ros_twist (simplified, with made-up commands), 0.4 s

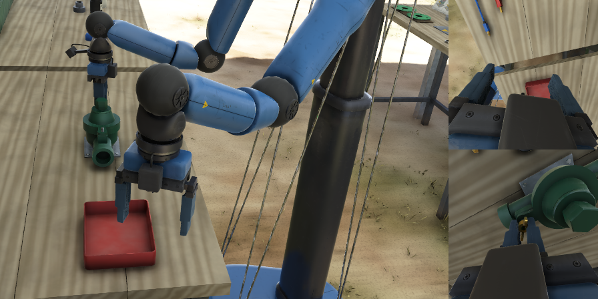R 487 -333 118, 0 0 -100, 52 86 0, 16. L 628 458 269, 3 1 -100, 78 -62 1, 94. Camera 910 1146 810, -44 -76 -48, -89 45 9

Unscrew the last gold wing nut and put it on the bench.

right_twist: {linear: {x: -0.001, y: -0.001, z: 0.040}, angular: {x: 0.00, y: 0.00, z: 0.18}}
right_gripper: {position: 0.000}
left_twist: {linear: {x: 0.000, y: 0.000, z: 0.000}, angular: {x: 0.00, y: 0.00, z: 0.00}}
left_gripper: {position: 0.094}
